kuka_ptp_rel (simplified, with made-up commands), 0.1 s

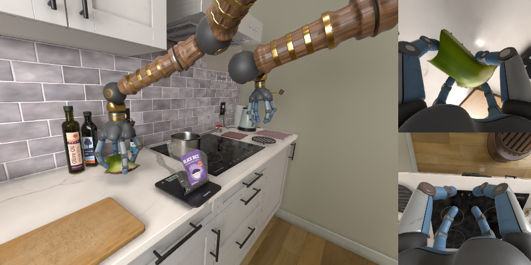R joints -27 69 83 94 101 99 51, 646 -454 227, -16 -5 -99, 45 89 -12, 59, tips 0 -39 179, 38 0 178, 0 39 179, -39 0 179. L joints -31 82 115 74 -88 -63 45, 776 280 77, 1 0 -100, 1 -100 0, 76, tips 0 47 179, 82 0 178, 0 -48 179, -83 0 179. Torso joints 561. Camera 26 402 391, 80 -55 -25, -56 -83 4

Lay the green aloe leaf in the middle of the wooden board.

R: PTP_REL {A1 0.02, A2 0.00, A3 0.00, A4 -0.06, A5 0.00, A6 -0.01, A7 0.03}
R: GRIP(58.3)
L: PTP_REL {A1 -0.49, A2 0.56, A3 0.66, A4 4.01, A5 1.35, A6 0.39, A7 -3.76}
L: GRIP(59.0)
L: SET_thumb({thumb_x 0.0, thumb_y -1.6, thumb_z -1.0})
L: SET_index({index_x -2.1, index_y 0.0, index_z -0.5})
L: SET_middle({middle_x 0.5, middle_y 2.2, middle_z -1.5})
L: SET_ring({ring_x 2.5, ring_y 0.0, ring_z -0.5})
